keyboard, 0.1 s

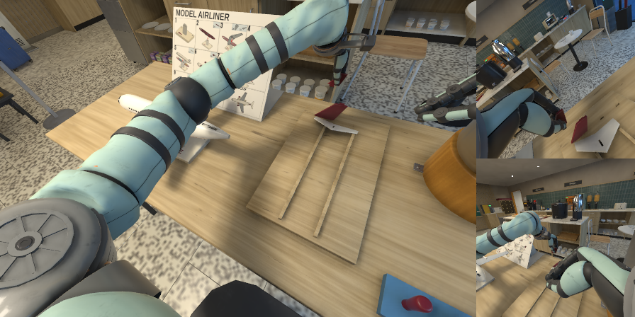R 226 195 209, -69 67 27, 36 0 93, 0, tips 11 34 103, 18 40 105, 3 41 105. L 222 307 474, 16 98 -8, -52 1 -86, 1, tips 13 -33 104, 18 -46 106, 3 -47 105. Base. Head 32 42. Camera 472, -9 78 61, 99 11 0

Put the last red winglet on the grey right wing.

L> a23 r5 w6 x1
